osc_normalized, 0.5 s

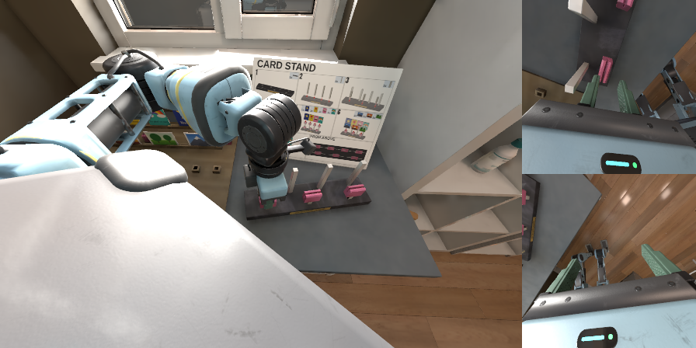R 375 -270 287, 1 1 -100, -1 -100 -1, 110. L 359 160 110, 0 0 -100, -65 -76 0, 33. Base. Head 38 54. Camera 191 45 481, 46 36 -81, 61 -79 0

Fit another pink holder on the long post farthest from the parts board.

[0.000, 0.000, 0.000, 0.000, 0.000, 0.000, -1.00, 0.022, 0.352, 0.324, -0.001, -0.011, 0.474, 0.36, 0.000, 0.000, 0.000, 0.000, 0.000]
